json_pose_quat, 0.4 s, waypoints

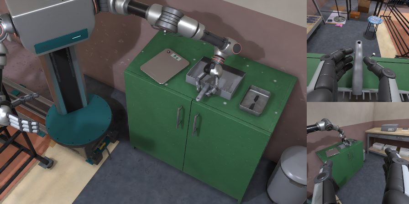R 568 -229 1112, 27 95 -16, 96 -28 -1, 126, tips 0 -75 145, 23 74 147, 0 74 147, -23 74 147. L 596 519 854, 44 -71 -56, -85 -53 0, 25, tips 0 23 145, 23 -20 146, 0 -20 146, -23 -20 146. Base. Camera 1496 -212 2180, -56 29 -78, 46 89 0
{"right": {"position": [0.568, -0.229, 1.112], "rotation": [0.394, -0.610, -0.455, -0.515], "gripper": 0.126, "thumb": [0.000, -0.075, 0.145], "index": [0.023, 0.074, 0.147], "middle": [0.000, 0.074, 0.147], "ring": [-0.023, 0.074, 0.147]}, "left": {"position": [0.596, 0.519, 0.854], "rotation": [0.229, 0.772, -0.428, 0.410], "gripper": 0.025, "thumb": [0.000, 0.023, 0.145], "index": [0.023, -0.020, 0.146], "middle": [0.000, -0.020, 0.146], "ring": [-0.023, -0.020, 0.146]}, "base": [0.000, 0.000, 0.000]}

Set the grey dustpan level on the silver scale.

{"left": {"gripper": 0.017, "thumb": [0.000, 0.021, 0.144], "index": [0.023, -0.012, 0.147], "middle": [0.000, -0.016, 0.147], "ring": [-0.023, -0.012, 0.147]}}
